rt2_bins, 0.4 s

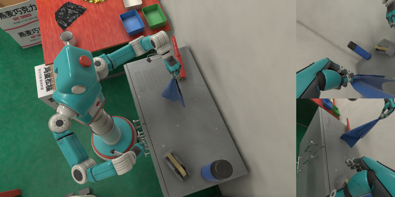R 375 -92 977, 0 0 -100, 17 99 0, 63, tips 10 -8 81, 14 69 82, 3 70 83, -8 70 80, -19 69 68. L 388 233 1118, 30 -17 -94, -82 47 -34, 0, tips 9 -28 83, 15 -31 82, 3 -32 84, -8 -29 80, -18 -30 72. Camera 523 -181 1908, -22 33 -92, 89 46 -5

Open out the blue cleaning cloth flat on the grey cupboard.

0 128 128 128 128 128 128 0 128 128 128 128 128 128 128 128 128 128 128 128 128 128 128 128 128 128 128 128 128 255 128 128 128 128 128 128 128 128 128 128 128 128 128 128 128
